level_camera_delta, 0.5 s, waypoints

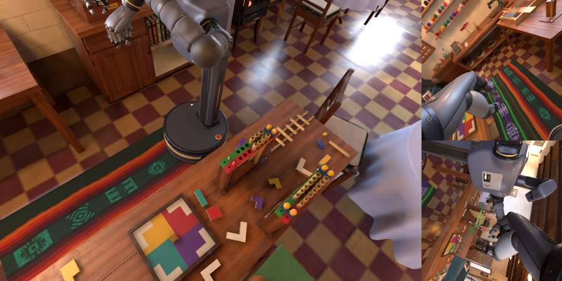R -421 527 933, 23 44 -87, 97 -2 24, 14, tips 15 27 124, 15 67 125, 6 43 74, -10 40 66, -21 39 60. L -283 525 734, 0 100 0, 82 0 57, 10, tips 15 -29 124, 16 -65 126, 6 -43 74, -10 -40 66, -21 -39 60. Base. Camera 1730, 7 84 53, 100 -8 0

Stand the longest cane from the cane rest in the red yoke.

R502500498500500500499t500500500i500500500m500500500r500500500l500499499 L500499497500500500501t500500500i500501500m500500500r500500498l500500500 B494500597
